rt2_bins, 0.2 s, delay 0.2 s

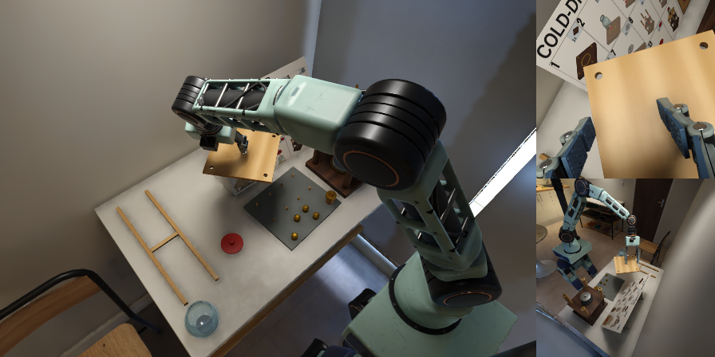R 590 82 277, 30 -36 -88, -79 -62 -2, 77. Base. Camera 79 401 914, 45 -41 -80, -67 -75 1

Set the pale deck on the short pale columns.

0 115 94 140 129 129 105 132 128 128 128
